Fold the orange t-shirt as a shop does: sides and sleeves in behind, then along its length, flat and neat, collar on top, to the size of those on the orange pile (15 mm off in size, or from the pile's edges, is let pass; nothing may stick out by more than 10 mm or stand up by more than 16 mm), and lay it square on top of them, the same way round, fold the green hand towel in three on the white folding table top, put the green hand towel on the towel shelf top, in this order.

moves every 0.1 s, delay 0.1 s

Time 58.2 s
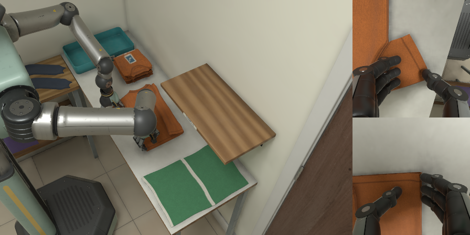C552 R472841474500600500414500448032t500475645i523524647m500524646r477525647e475723415 L426840520503600502414503448037t500528645i523473647m500473646r477474646e387729569

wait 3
R500498501
hold
R499499500
hold
hold
R499500500 L499501500
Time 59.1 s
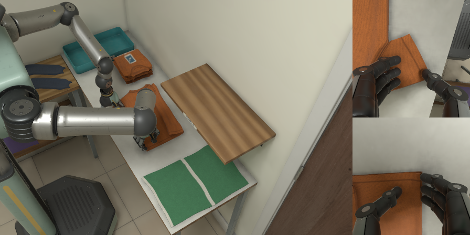C552 R472841475500600500414500448032t500475645i523524647m500524646r477525647e475723415 L426840520503600502414503448037t500528645i523473647m500473646r477474646e387729569

R500503500 L499503500
R500506500 L499505500
R500506500 L499505500
R500505500 L500505500
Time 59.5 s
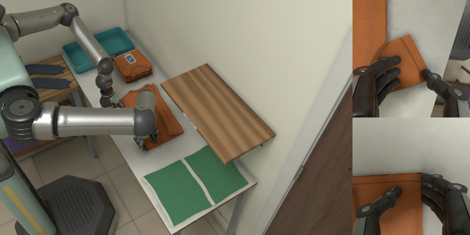C552 R472843475500600500414500448032t500475645i523524647m500524646r477525647e475724415 L426842520503600502414503449036t500527645i523473647m500473646r477474646e387730569

R500504500 L500504500
R500503500 L499502500
R499503500
Rr500499500 L500501500t500502501
R499502499t500499500
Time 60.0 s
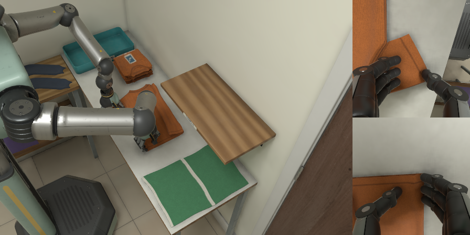C552 R472844475500600500414500448032t500475645i523524647m500524646r477525647e475725416 L426842520502600502414503449036t500527645i523473647m500473646r477474646e387730569

L500502500
R499501500
Ri500500499
L499501500t500502501
hold
R500501499
Rt500499501i500500501
hold
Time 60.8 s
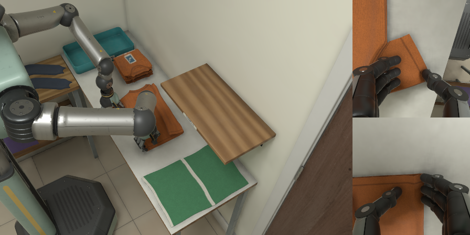C552 R472844475500600500414500448032t500475645i523524646m500524646r477524647e475725416 L426842520502600502414503449037t500528645i523473647m500473646r477474646e387730569

Rt500498501
Rt500499500 Lt500501500i500501500
R500502500t500504500i500496500m500497500r500496500 L500501501t500496500i500504500m500503500r500503500
R501502500t500505500i500495500m500496500r500495500 L501502501t500495500i500505500m500504500r500504500
R502501501i500495500m500496500r500495500 L502502502i500505500r500504500
Rt500505500i500495500m500496500r500495500 L503501502t500495500i500505500m500504500r500504500
